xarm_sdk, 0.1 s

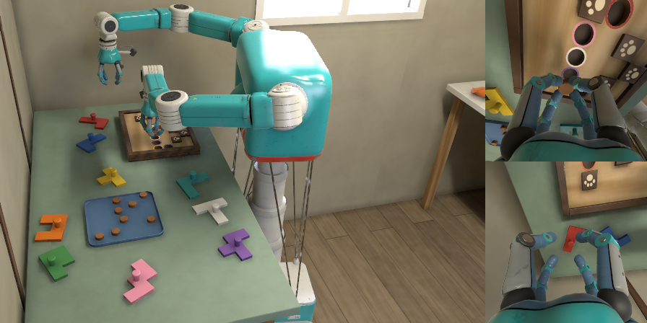R 574 -317 171, -1 0 -100, 67 74 0, 43, tips 0 -28 123, 28 0 123, 0 28 123, -28 0 123. L 412 -96 73, 1 1 -100, -33 -95 -1, 19, tips 0 15 123, 16 0 123, 0 -17 123, -16 0 123. Base. Camera 325 1475 993, -12 -82 -55, -99 11 6
right.set_servo_cartesian([574.0, -316.8, 170.9, -179.9, -0.3, 138.1])
right.set_gripper_position(291)
right.move_thumb(0.0, -28.3, 122.6)
right.move_index(28.2, 0.0, 122.9)
right.move_middle(0.0, 28.2, 122.9)
right.move_ring(-28.2, 0.0, 122.9)
left.set_servo_cartesian([412.3, -95.7, 73.0, -179.4, -0.5, -19.1])
left.set_gripper_position(125)
left.move_thumb(0.0, 15.2, 123.1)
left.move_index(16.0, 0.0, 122.7)
left.move_middle(0.0, -16.8, 122.9)
left.move_ring(-16.1, 0.0, 123.1)
base.move(0.0, 0.0, 0.0)

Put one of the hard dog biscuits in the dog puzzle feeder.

right.set_servo_cartesian([574.3, -316.0, 170.9, -179.9, -0.3, 138.1])
right.set_gripper_position(294)
right.move_thumb(0.0, -28.5, 122.6)
right.move_index(28.6, 0.0, 123.0)
right.move_middle(0.0, 28.6, 123.0)
right.move_ring(-28.6, 0.0, 123.0)
left.set_servo_cartesian([410.2, -100.6, 67.0, -179.6, -0.7, -19.1])
left.set_gripper_position(22)
left.move_thumb(0.0, 5.0, 118.0)
left.move_index(2.8, 0.0, 116.5)
left.move_middle(0.0, -1.7, 115.8)
left.move_ring(-2.0, 0.0, 116.0)
base.move(-0.2, 0.0, 0.0)
